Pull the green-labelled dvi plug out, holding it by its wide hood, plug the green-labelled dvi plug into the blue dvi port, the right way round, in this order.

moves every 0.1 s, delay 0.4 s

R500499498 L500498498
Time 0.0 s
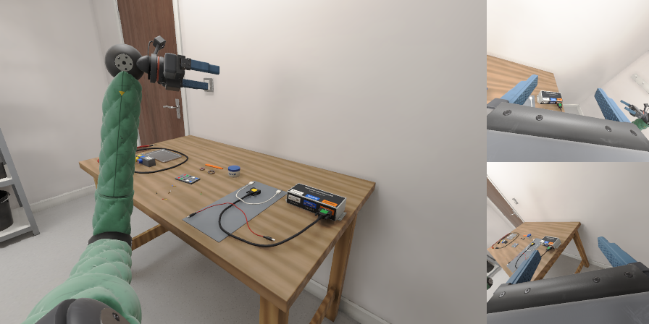C521 R623534319500526597599514496110e667617200 L479504426592518535539463416110e405614383

hold
L503499499
L508500499500499501500
L513502500499499502500e502498502
L518503500499499503500e505497504
L523505500499499504500e504496504
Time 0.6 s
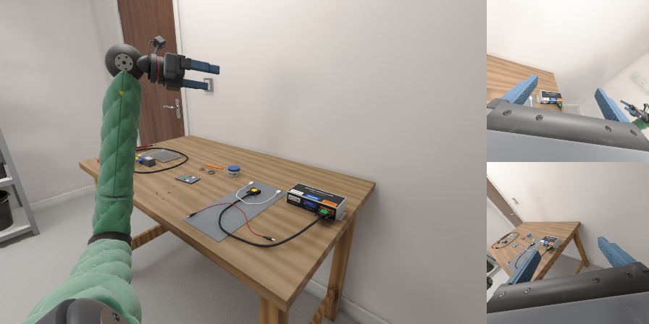C521 R623534319500526596599514496110e667617200 L479504426592518535539462416110e405614383

L528507500498498504500e503495504
L531508500498497504500e503495504
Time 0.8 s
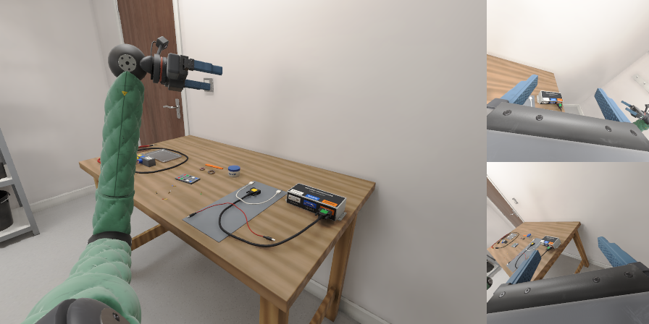C521 R623534319500526596599514496110e667617200 L482505426592519535540463416110e405614383

L535511500498497505500e505493505
L538513500498497506500e505492506
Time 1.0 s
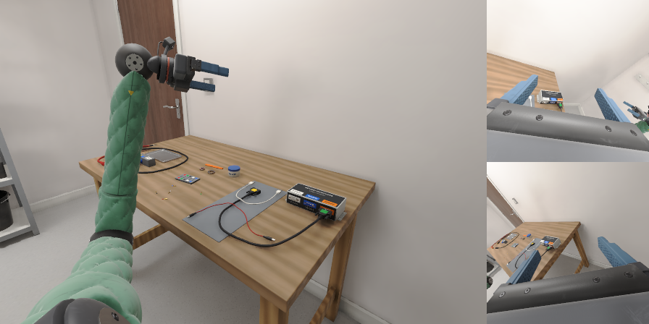C521 R623534319500526596599514496110e667617200 L486506427591521536541463417110e406613384

L540516499499497506500e505492506
L542519498499496506500e505491506
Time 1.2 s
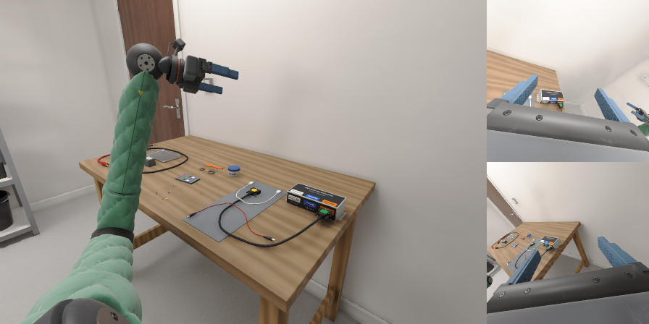C521 R623534319500526596599514496110e667617200 L492508427590525537544463418110e406612385

L542521496499496507500e504491506
L542524495500496507500e505490506
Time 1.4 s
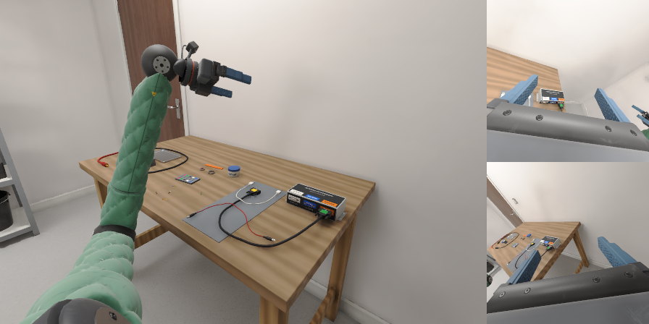C521 R623535319500526596599514496110e667617200 L498510428588528538547463420110e407610386

L543527494500495507500e504490506
L542530494500495507500e504489506
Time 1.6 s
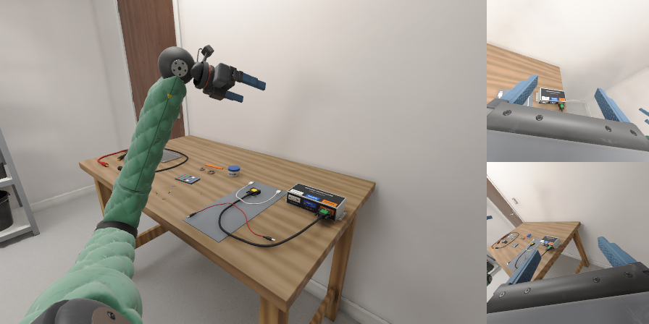C521 R622534319500526596599514496110e667617200 L509515428585534540551465422110e408608388

L540532492501495507500e505489506
L537534491501496506500e505491505
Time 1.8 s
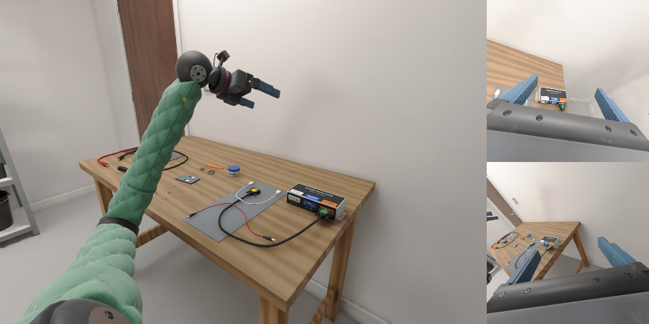C521 R622535319500526596599514496110e667617200 L519520428582539543556467424110e409605389

L534536491502496506500e504490505
L531537490502496506500e504490505
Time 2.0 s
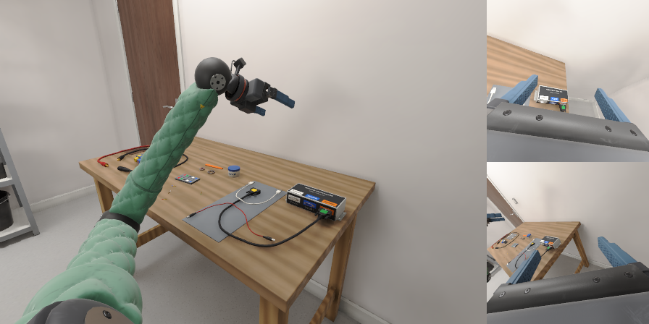C521 R622535319500526596599514496110e667617200 L528527427578543546560470426110e409603390

L529538488502497506500e504490505
L525539488503497505500e502490503
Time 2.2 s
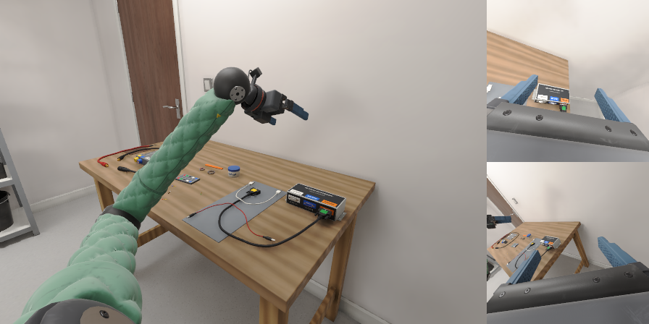C521 R622535319500526596599514496110e667617200 L537535426574547549564474428110e410600391

L521539488503497505500e502492503
L518540487503497505500e503494503
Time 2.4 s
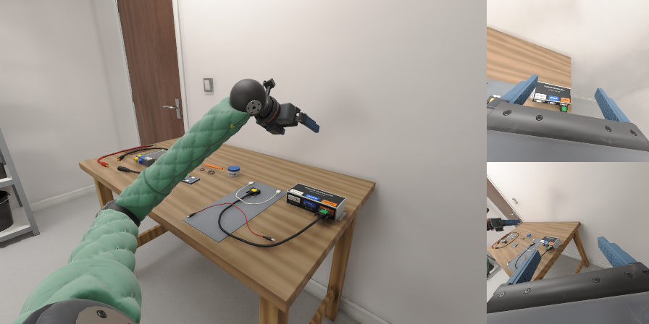C521 R622534319500526596599514496110e667616200 L544543424570549552568478430110e410597392

L515538487503498504500e502493503
L512537488502498504500e501493503
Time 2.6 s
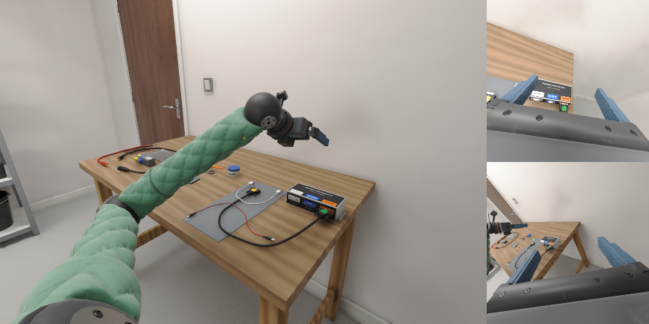C521 R622534319500526596599514496110e667616200 L549549423567551554570481431110e410594393

L508535488502499504500e502495502
L506533488502499503500e501497501
